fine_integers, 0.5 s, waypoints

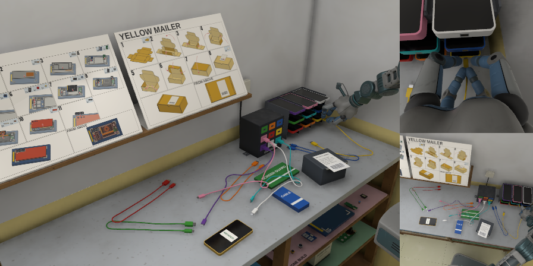R 787 -262 59, 67 10 -74, -42 -77 -48, 16, tips 0 -26 157, 26 0 157, 0 9 156, -9 0 156. Base. Camera -368 1014 854, 78 -41 -47, -47 -88 -1
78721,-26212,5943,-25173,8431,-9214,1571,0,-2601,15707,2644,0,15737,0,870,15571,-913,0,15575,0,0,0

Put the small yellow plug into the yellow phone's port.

79819,-25990,5985,-25059,8365,-9460,78,0,-2606,15704,2600,0,15707,0,-1030,14371,914,0,14451,6,0,2
